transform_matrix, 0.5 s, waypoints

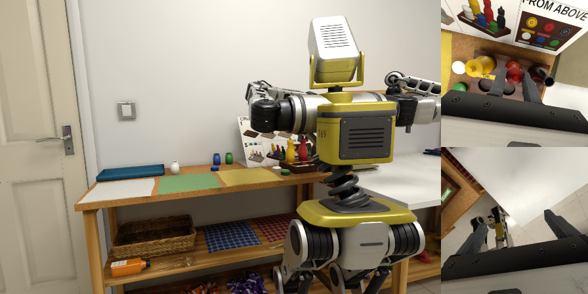R 260 -360 192, 0 0 -100, -26 -97 0, 110. L 478 -67 143, 30 6 -95, 20 -98 0, 30. Base. Camera -730 395 301, 99 -3 -15, -4 -100 -4
right matrix: 0.967 -0.256 0.002 0.260 -0.256 -0.967 0.002 -0.360 0.002 -0.002 -1.000 0.192; gripper: 0.110
left matrix: 0.934 0.196 0.299 0.478 0.187 -0.981 0.058 -0.067 0.305 0.002 -0.952 0.143; gripper: 0.030
base: 0.000 0.000 0.000

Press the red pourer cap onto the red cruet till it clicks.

right matrix: 0.967 -0.256 0.002 0.260 -0.256 -0.967 0.001 -0.360 0.002 -0.002 -1.000 0.192
left matrix: 0.924 0.196 0.328 0.478 0.183 -0.981 0.070 -0.066 0.336 -0.004 -0.942 0.137; gripper: 0.000
